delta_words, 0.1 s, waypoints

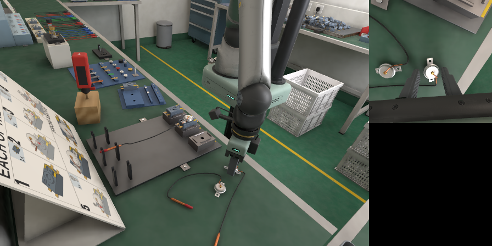R 181 480 456, 0 100 0, 46 0 89, 39. Base. Camera 503, 5 60 80, 100 -8 0

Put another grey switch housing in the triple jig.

R down 8 cw 1 B500500500
